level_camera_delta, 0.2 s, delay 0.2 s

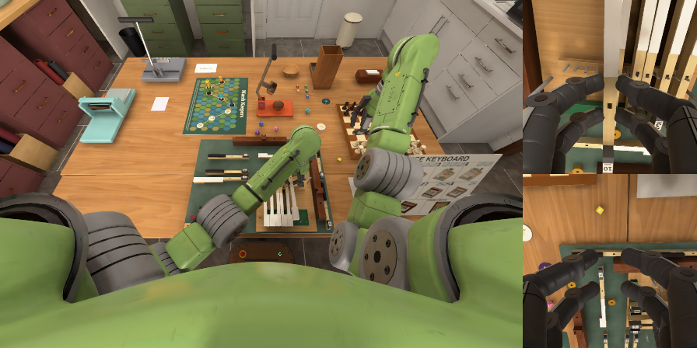R 363 500 446, 0 100 0, 0 0 -100, 21, tips 18 -18 146, 18 18 147, -18 18 147, -18 -18 147. L 121 652 308, -1 100 0, -100 -1 -6, 7, tips 18 11 146, 18 -11 146, -18 -12 146, -18 11 146. Base. Head 0 63. Camera 1562, 0 89 45, 100 0 0

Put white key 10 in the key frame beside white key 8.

R500500500500500500501t500500500i500500500m500500500r500500500 L520521486500507500493t500484493i500524488m500521489r500478489 B500500500 E500499
